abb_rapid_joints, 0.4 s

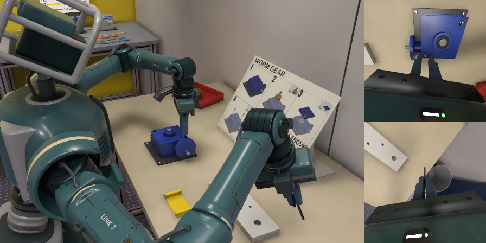R joints 114 80 -91 112 -91 87 -23, 453 -388 184, 44 0 -90, 74 -57 36, 4. L joints 97 36 -86 107 -82 96 -120, 421 122 96, -1 1 -100, 20 98 1, 17. Torso joints 313. Base. Camera 29 -831 666, 33 82 -47, 92 -38 -2
T_ROB_R: MoveAbsJ [114.0,79.8,-90.9,111.9,-91.3,87.4,-23.4], vmax, fine, tool0;
T_ROB_R: g_MoveTo 4.3;
T_ROB_L: MoveAbsJ [97.1,36.5,-86.4,107.4,-82.1,96.2,-119.9], vmax, fine, tool0;
T_ROB_L: g_MoveTo 17.3;
Set_torso [313.0];
Set_base [0.0,0.0,0.0];

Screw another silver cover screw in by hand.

T_ROB_R: g_MoveTo 0.5;
T_ROB_L: MoveAbsJ [100.0,36.9,-86.4,107.4,-79.4,97.0,-67.4], vmax, fine, tool0;
